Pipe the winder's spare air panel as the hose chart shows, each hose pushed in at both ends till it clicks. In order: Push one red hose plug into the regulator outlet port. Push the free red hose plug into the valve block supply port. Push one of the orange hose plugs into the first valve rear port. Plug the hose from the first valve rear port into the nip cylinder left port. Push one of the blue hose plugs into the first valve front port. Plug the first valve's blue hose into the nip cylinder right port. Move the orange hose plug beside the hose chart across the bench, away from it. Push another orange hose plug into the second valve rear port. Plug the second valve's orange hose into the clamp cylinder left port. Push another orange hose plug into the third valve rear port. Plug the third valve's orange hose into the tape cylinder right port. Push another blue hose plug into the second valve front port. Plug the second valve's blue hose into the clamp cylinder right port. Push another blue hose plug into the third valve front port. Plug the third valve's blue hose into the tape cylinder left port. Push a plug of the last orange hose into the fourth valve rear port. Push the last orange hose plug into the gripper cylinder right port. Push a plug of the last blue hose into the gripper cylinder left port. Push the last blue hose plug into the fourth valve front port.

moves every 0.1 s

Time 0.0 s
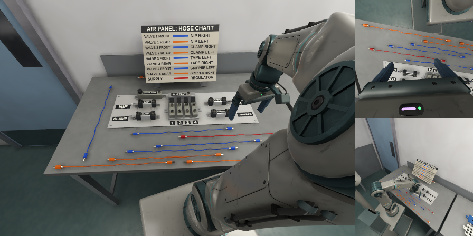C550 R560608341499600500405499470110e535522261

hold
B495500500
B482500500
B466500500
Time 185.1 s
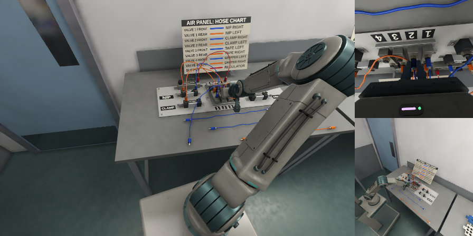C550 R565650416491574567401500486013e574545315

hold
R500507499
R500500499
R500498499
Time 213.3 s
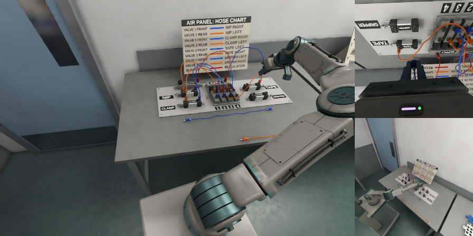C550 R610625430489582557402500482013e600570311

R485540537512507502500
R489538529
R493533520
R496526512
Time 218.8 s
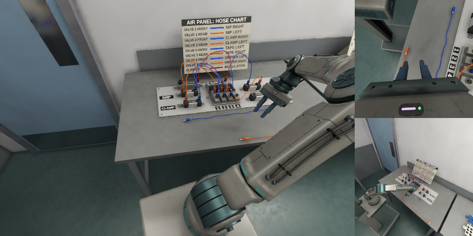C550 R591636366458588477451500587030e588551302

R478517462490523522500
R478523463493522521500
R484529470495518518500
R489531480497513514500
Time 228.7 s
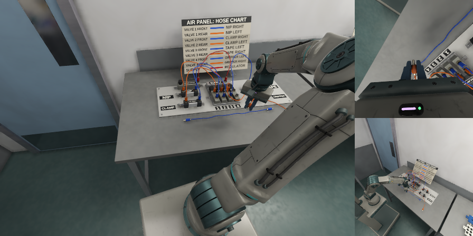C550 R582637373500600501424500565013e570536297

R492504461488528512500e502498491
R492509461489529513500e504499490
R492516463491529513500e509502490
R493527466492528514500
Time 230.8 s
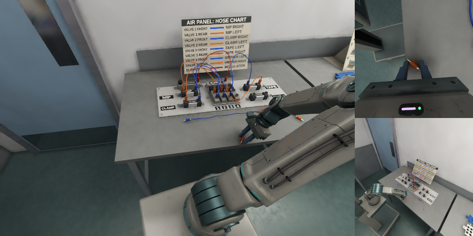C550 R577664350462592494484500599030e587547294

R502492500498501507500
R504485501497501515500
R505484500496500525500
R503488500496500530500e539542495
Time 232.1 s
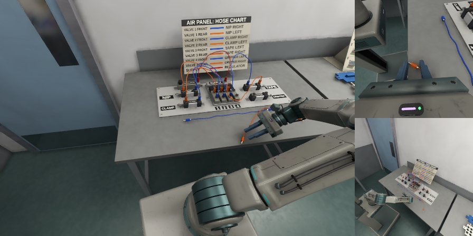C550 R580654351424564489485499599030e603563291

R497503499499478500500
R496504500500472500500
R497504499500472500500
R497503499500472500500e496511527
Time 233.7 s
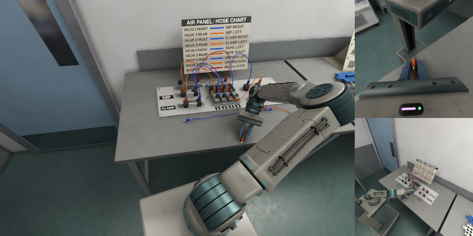C550 R577664350467564431409499542013e598575319

hold
hold
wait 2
R501488500501500499500
R501474502504499498500e494479489
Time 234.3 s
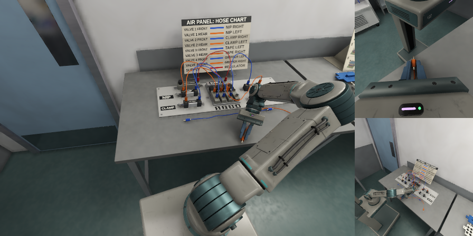C550 R577661350468565431409500542013e597574319

R501459507510497495500e488464481
R502453512516494493500e483456476
R504452522522491492500e478453475
R505457530526490491500e477458475
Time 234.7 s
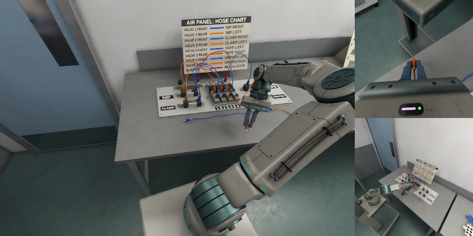C550 R579643356481583447406499533013e591558310

R506468537528489491500e480468478
R507478541529489492500
R508488543529489494500
R508494543529489495500
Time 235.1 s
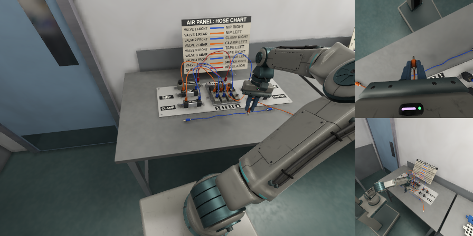C550 R581634373496598482402499518013e584547302

R507498543530489496500e502494482
R507499544531489496500e507498481
R506500545531489498500
R505501547531488499500
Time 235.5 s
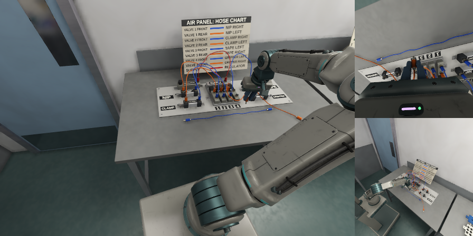C550 R584634391500597524400500502013e586546295

R504502551531488501500
R502502555530489502500e524524500
R499502558526491502500e523529513
R495504557520493502500
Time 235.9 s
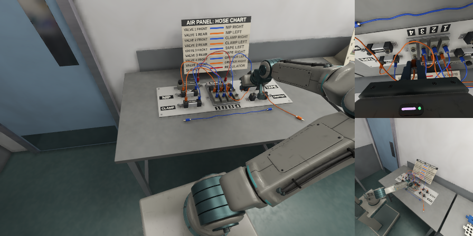C550 R584634413493581558401500488013e594555296

R493509550511496501500
R494514540505499501500
R496517528
R498518517
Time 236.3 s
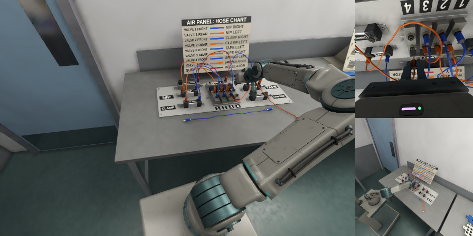C550 R583639428491577564401500486013e596563308

R499512507
R499505502
hold
hold
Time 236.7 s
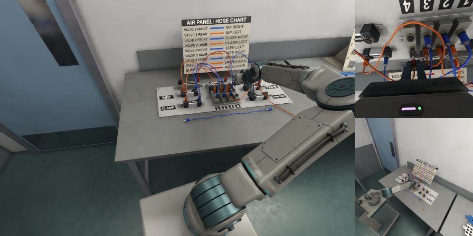C550 R582641429491577564401500486013e596564310

hold
R501506500
R501511499
R501513500
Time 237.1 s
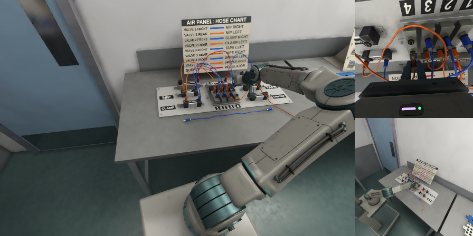C550 R583644429491577564401500486013e596565311

R500511500
R500510500
R500510499
R500512499
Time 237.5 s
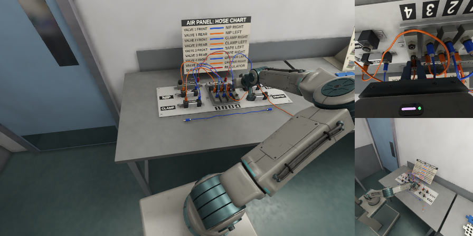C550 R583647429491576564401500486013e596566312

R499515500e503508504
R499517500
R499520500
R499519500497499500500
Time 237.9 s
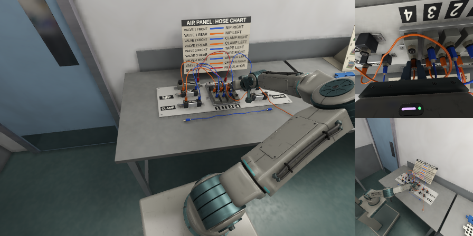C550 R583649430491575566401500486013e596567314

hold
hold
R499507499
R499500499496500500500
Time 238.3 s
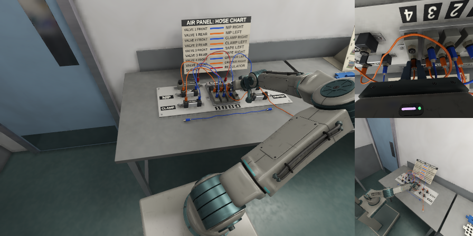C550 R583649430491575566401500486013e596567313

R499498499
hold
hold
R499498499500500500511
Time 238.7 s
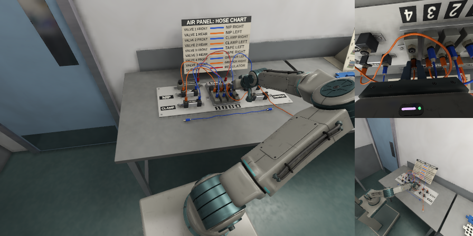C550 R583649429491577564401500486013e596567312

hold
hold
hold
hold
hold
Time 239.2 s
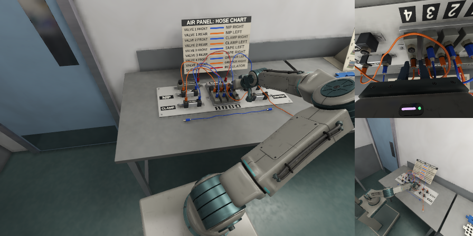C550 R583649429491577564401500486024e596567312

R501490491500500500506
R502480480
R505473465
R507474456498499500500
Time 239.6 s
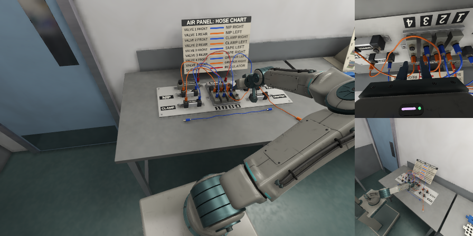C550 R584641419491577564401500486030e596561304

R517479449492495499500e516498451
R527485447485489497500e523513457
R540491454479485495500e521521477
R546495465475482494500
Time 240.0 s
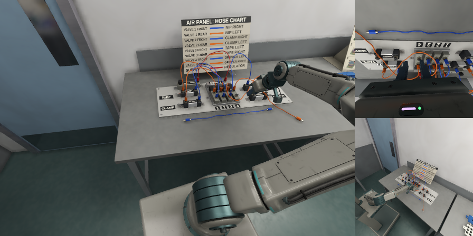C550 R596635400488589544404501471030e602562288

R547498474474481492500
R547499478475481490500
R547499480476482488500
R547499482476482486500
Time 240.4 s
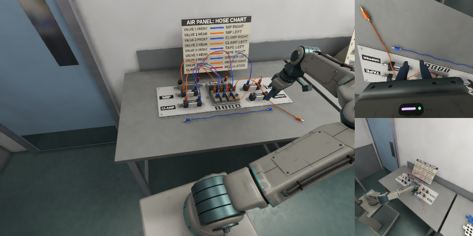C550 R615634391494599510415500447030e603567297

R549500483477481484500e493509535
R550500483478481483500
R553501482480482482500
R554502482482483482500
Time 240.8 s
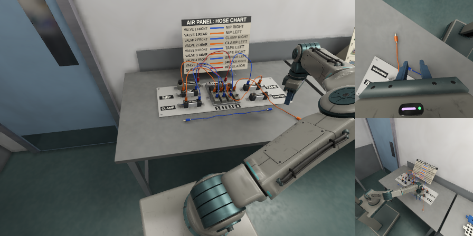C550 R636635384518597483432500427030e600570309

R550504483486486485500
R543506485490490488500e503508504
R532509489495495493500
R522510493498498497500
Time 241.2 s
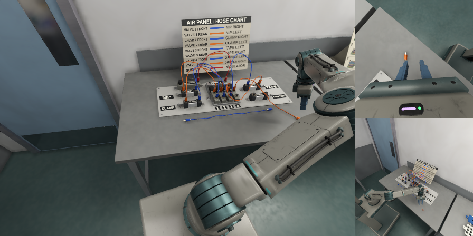C550 R651638378533591475441500419030e601573311

R512507497
hold
hold
hold
R508511504496503493493
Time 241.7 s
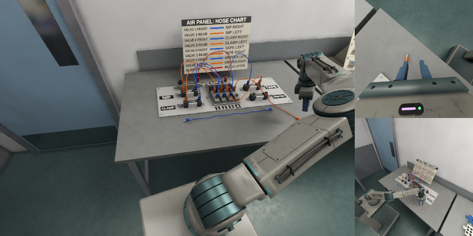C550 R653639378534591475441500419030e601574312

R516523509491505487500
R518532512486507483500
R516533510484508481500
R511532507485508482500
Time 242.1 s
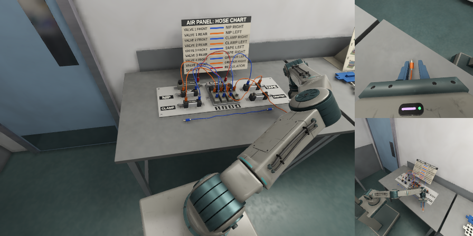C550 R660650381548577457434499425023e597587328

R506531505488506486500
R503526502493503491500
R501521500497501496500
R500514500e501513503
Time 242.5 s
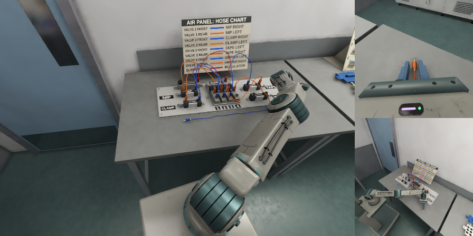C550 R662662382554564446430500429023e593601338

R500511500
R500506499
R500502500500500500477
hold
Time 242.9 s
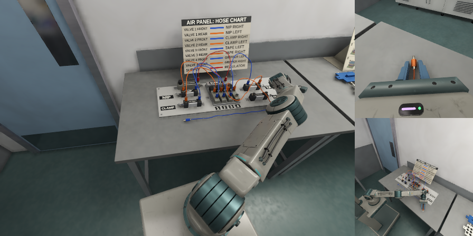C550 R662664382554564446429500429021e593603338

hold
hold
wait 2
R497486502502501501500
R493470504504502503500
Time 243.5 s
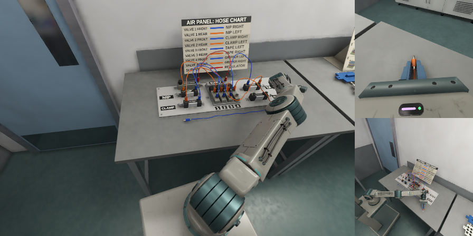C550 R661663382554565446429500429013e593602338

R489453506509505508500
R486447508515509514500
R485445511521512518500
R483447512524513519500
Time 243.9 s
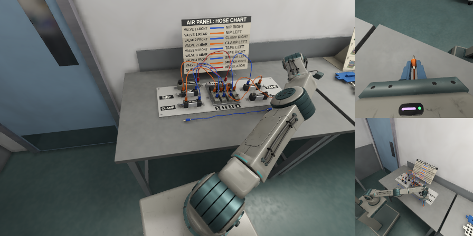C550 R657645385540579453423500436013e592592336

R481452513526514519500
R481456514527514518500
R480461516528514516500
R479464519529514514500e520472461
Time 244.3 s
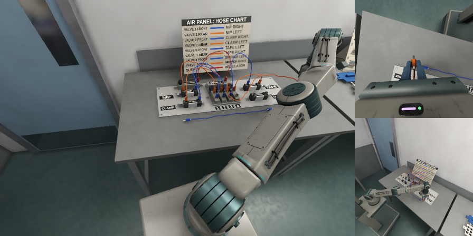C550 R649624392508599486411500454013e592584332

R475469523530514513500
R473476528531513512500
R471495535531513511500
R471514539531513509500
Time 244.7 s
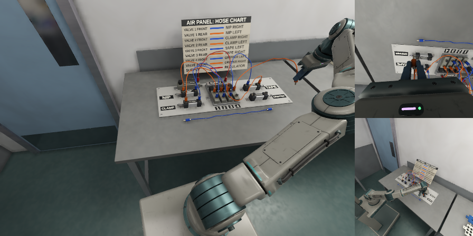C550 R638614403493596527404501472013e602575312

R475535539529512508500
R480545535525510506500e523523469
R485548529516506503500
R489544524
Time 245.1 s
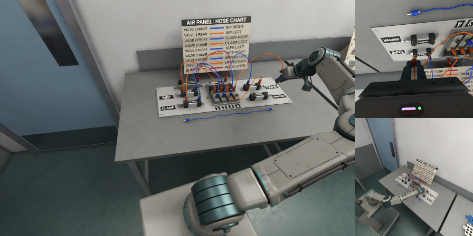C550 R630629417491581558401500486013e610581300

R492536517
R495528511
R498516504
hold
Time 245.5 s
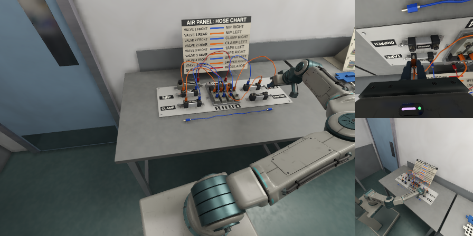C550 R628640422492581559401500486013e610586304

hold
hold
R500501500
hold
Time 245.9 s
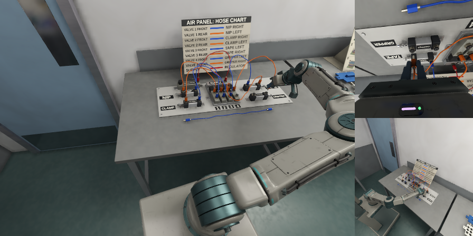C550 R628640422492581559401500486013e610586304

R501505501
R502509501
R501512500
R500511500
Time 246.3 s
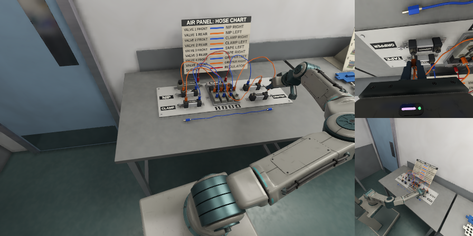C550 R629644423492581559401500486013e611588304

R500510500
R500510500
R499512499500499500500
R499514499
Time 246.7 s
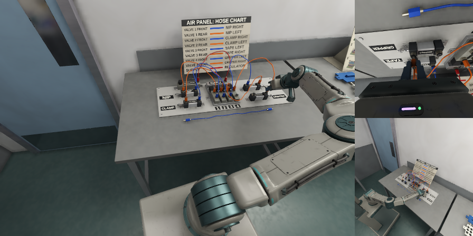C550 R629647423492580560401501486013e611589304

R499517500e503512502
R499522499
R499522499
hold
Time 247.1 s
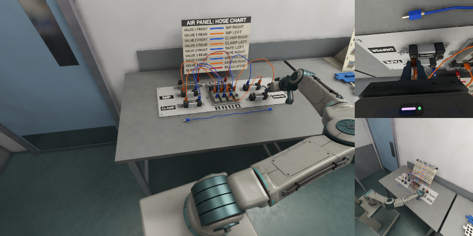C550 R629649423492579561401501486013e613592303

R499517500
hold
hold
R499508500
R499500500
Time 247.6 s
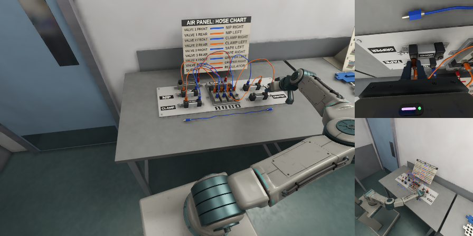C550 R629649423492579561401501486013e612592303

R499498500
hold
hold
R499498500500500500511
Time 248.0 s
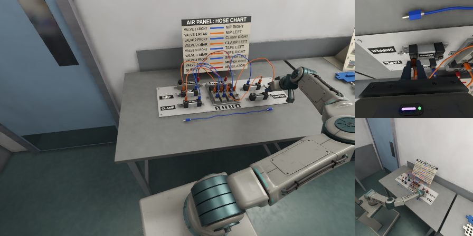C550 R629648423492580559401500486013e611591304

hold
hold
hold
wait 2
R501490489500500500506
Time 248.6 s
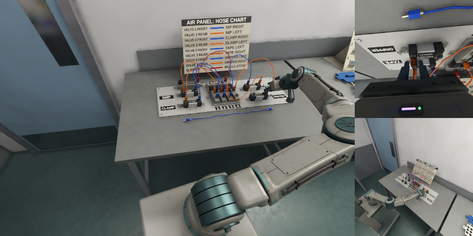C550 R629648423492580559401500486024e612590304

R503479477
R506470462
R506472455498498500500e504482460
R505481462490490499500
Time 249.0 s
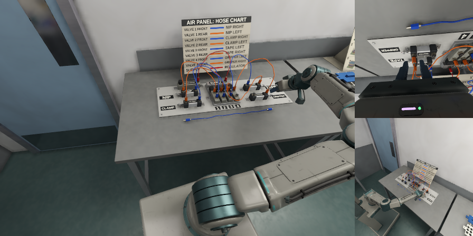C550 R631638410492581558401501485030e613583291

R503489475482481497500
R501495487477475494500
R501497489477474491500
R500497489478474489500
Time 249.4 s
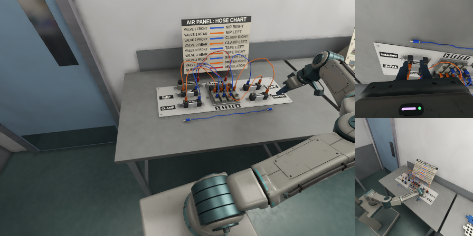C550 R632635401485594531410501456030e609581301

R499498491479475487500
R498502494480475485500
R498506497482474484500e484499531
R499509498483474483500
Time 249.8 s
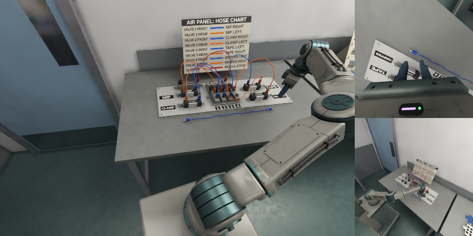C550 R631636399499600502432501427030e602579315

R500510499485475481500
R499509500487475479500
R499508500489474479500
R500509500491474478500e494486498
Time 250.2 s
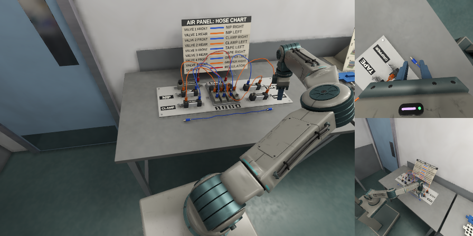C550 R631640398529595488462500408030e597575320

R500510499493475478500
R499511499496475477500
R499512500498475477500
R499513500500475477500e497486490
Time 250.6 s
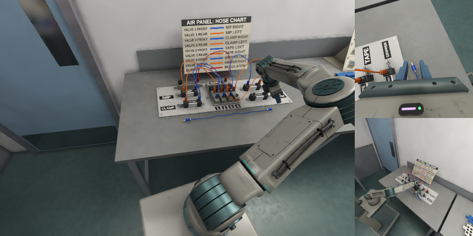C550 R631645398561579498496500400030e595569317

R499516500501476479500e499492492
R499520500501483486500e502501497
R499522500501492493500e504508502
R499516500
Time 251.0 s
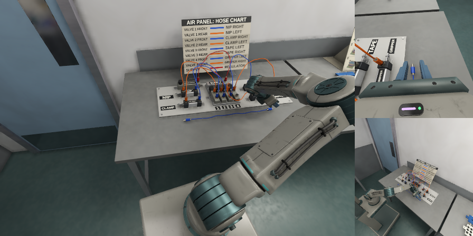C550 R631652398575564515520500402030e596568315

hold
hold
hold
R499509503500500500493
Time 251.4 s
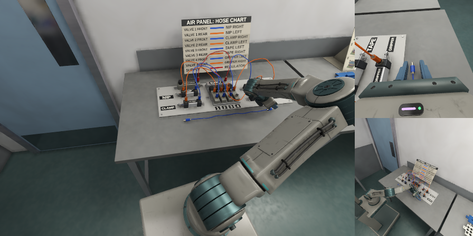C550 R630654398575564516520500402030e596569316

R497518506
R497522505
R499518503500499500500
R500514500
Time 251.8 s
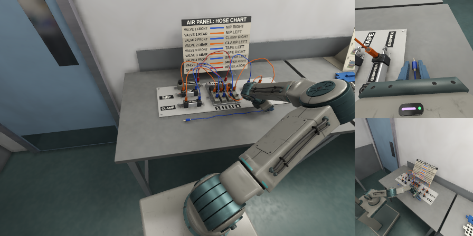C550 R630661400575564516520500402023e596574319

R500510500
R499506500e503506500
R500503500500500500477
hold
